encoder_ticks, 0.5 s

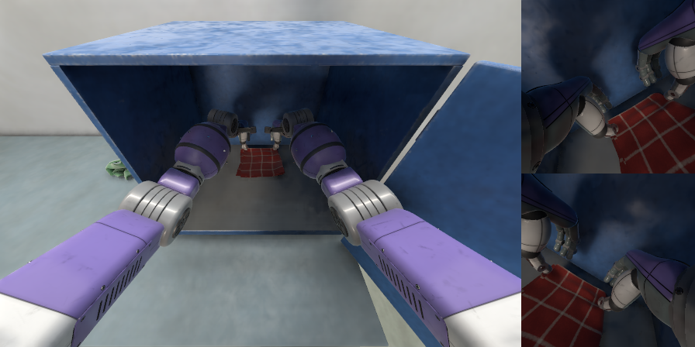R joints 84 0 -25 46 15 -51 17, 762 -56 893, 19 14 -97, 98 7 21, 34, tips 15 22 124, 21 71 125, 4 71 125, -13 71 122. L joints 84 1 -25 47 15 -51 17, 761 58 893, 20 -14 -97, -98 6 -21, 34, tips 15 -22 124, 21 -71 125, 4 -71 125, -13 -72 122. Torso joints 421. Base. Head 0 45. Camera 174 0 1305, 71 0 -71, 0 -100 0
3002,2053,1766,2577,2223,1468,2236,34,15,22,124,21,71,125,4,71,125,-13,71,122,2998,2056,1765,2586,2217,1464,2247,34,15,-22,124,21,-71,125,4,-71,125,-13,-72,122,421,0,0,2048,2048,2559

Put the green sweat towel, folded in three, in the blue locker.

2999,2055,1766,2586,2222,1464,2238,34,15,23,124,21,71,125,4,71,125,-13,71,121,2995,2058,1765,2595,2216,1460,2249,34,15,-23,124,21,-71,125,4,-72,126,-12,-71,122,421,-86,1,2048,2048,2559
